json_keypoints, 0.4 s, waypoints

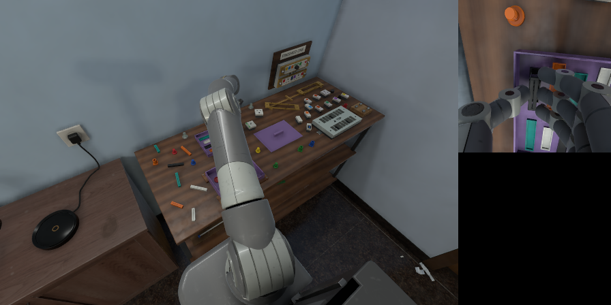R 745 -348 47, 15 0 -99, -99 2 -15, 8, tips 0 -18 175, 30 13 178, 0 13 178, -30 13 178. Base. Camera 4 114 843, 54 -36 -76, -55 -83 0
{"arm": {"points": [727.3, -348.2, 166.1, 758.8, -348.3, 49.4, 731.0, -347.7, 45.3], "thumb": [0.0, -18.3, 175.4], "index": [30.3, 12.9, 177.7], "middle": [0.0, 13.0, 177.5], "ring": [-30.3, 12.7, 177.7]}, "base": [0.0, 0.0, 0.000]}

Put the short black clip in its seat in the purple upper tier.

{"arm": {"points": [727.9, -347.6, 152.1, 754.8, -348.1, 34.8, 735.0, -347.9, 31.9], "thumb": [0.0, -9.2, 172.0], "index": [30.3, 9.2, 176.3], "middle": [0.0, 6.3, 174.8], "ring": [-30.3, 10.3, 176.9]}}
